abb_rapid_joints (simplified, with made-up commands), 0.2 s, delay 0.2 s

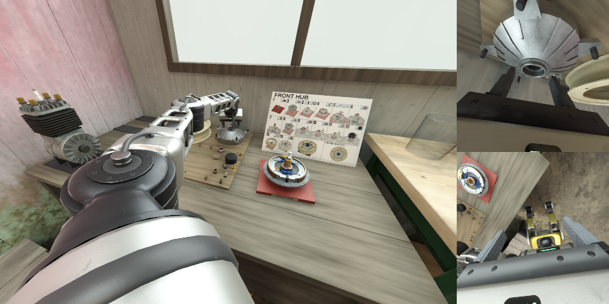R joints 163 -9 -133 53 -7 108 -135, 340 25 488, 0 0 -100, 0 -100 0, 110. L joints 82 65 -89 34 75 -54 -146, 493 745 91, 30 48 -83, -85 53 0, 67. Torso joints 359. Base. Head 60 35. Camera 85 76 450, 42 71 -57, 86 -51 0
T_ROB_R: MoveAbsJ [162.8,-8.9,-133.2,53.4,-6.9,108.3,-135.1], v10, fine, tool0;
T_ROB_R: g_MoveTo 110.0;
T_ROB_L: MoveAbsJ [82.4,64.5,-89.2,34.1,74.5,-54.1,-145.9], v10, fine, tool0;
T_ROB_L: g_MoveTo 66.7;
Set_torso [358.8];
Set_base [0.0,0.0,0.0];
Set_head [59.6,34.5];

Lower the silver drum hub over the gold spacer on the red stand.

T_ROB_L: MoveAbsJ [81.3,63.9,-89.0,33.1,75.0,-53.2,-146.0], v30, fine, tool0;
Set_head [59.5,34.5];
